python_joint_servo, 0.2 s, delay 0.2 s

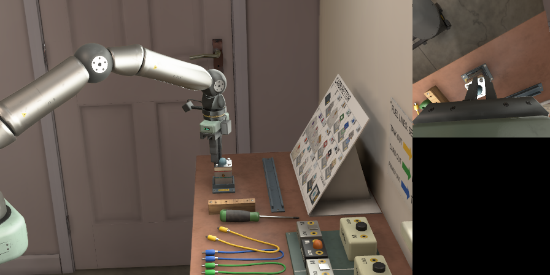R joints -2 60 -8 55 8 65 52, 731 -24 86, 0 1 -100, 85 53 0, 15. Torso joints 579. Base. Camera -308 -1557 845, 51 78 -35, 82 -56 -5
arm.servo_j([-0.028, 1.053, -0.142, 0.956, 0.142, 1.139, 0.904])
arm.gripper.move(0.015)
torso.move(0.579)
base.move(0.000, 0.000, 0.000)

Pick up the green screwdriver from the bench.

arm.servo_j([-0.029, 1.021, -0.150, 0.967, 0.134, 1.154, 0.903])
